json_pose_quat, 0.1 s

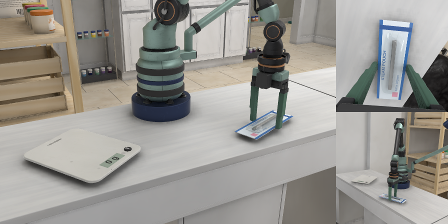R 241 193 23, 0 0 -100, 94 34 0, 64. Camera 897 -397 402, -84 39 -38, 43 90 -2
{"arm": {"position": [0.241, 0.193, 0.023], "rotation": [0.000, -0.574, -0.819, 0.001], "gripper": 0.064}}

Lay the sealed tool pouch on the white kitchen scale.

{"arm": {"position": [0.242, 0.194, 0.048], "rotation": [0.000, -0.574, -0.819, 0.002], "gripper": 0.063}}
